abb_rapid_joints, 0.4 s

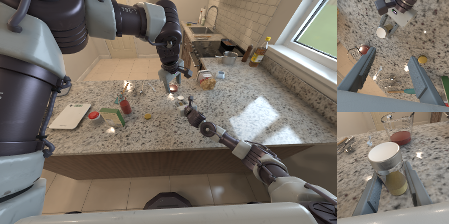R joints 35 31 -56 94 8 -34 -134, 698 -105 61, 91 29 -30, 31 -95 3, 41. L joints 124 -1 -119 78 -55 23 -144, 611 -51 253, 29 -14 -95, -62 73 -30, 65. Torso joints 799. Camera 135 -4 598, 66 -3 -75, -4 -100 0
T_ROB_R: MoveAbsJ [35.0,30.9,-55.9,93.7,8.4,-34.2,-134.5], vmax, fine, tool0;
T_ROB_R: g_MoveTo 40.8;
T_ROB_L: MoveAbsJ [123.8,-1.4,-119.4,77.9,-55.3,23.4,-143.6], vmax, fine, tool0;
T_ROB_L: g_MoveTo 64.8;
Set_torso [799.4];

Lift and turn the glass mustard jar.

T_ROB_R: MoveAbsJ [39.9,36.5,-57.2,93.1,-5.1,-19.7,-132.9], vmax, fine, tool0;
T_ROB_R: g_MoveTo 31.9;
T_ROB_L: MoveAbsJ [123.8,-1.3,-119.4,78.0,-55.3,23.4,-143.6], vmax, fine, tool0;
